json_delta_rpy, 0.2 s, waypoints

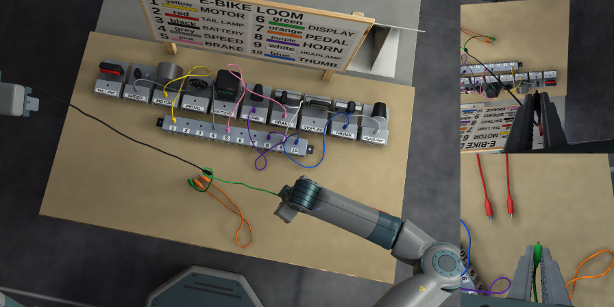R 529 -187 920, 4 8 -100, -90 44 0, 12. L 542 364 1498, 26 2 -97, -7 100 0, 12. Base. Camera 340 -67 2308, 22 5 -98, 19 -98 -1

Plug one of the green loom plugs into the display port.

{"right": {"position": {"x": 7.6, "y": -39.3, "z": 10.0}, "rotation": {"roll": 4.6, "pitch": -2.3, "yaw": -10.9}, "grip": 0.00}, "left": {"position": {"x": -1.9, "y": 9.8, "z": 15.0}, "rotation": {"roll": 0.2, "pitch": 0.1, "yaw": 0.0}, "grip": 0.00}, "base": {"forward": 0.2, "left": 0.8, "turn_left": 0.0}}
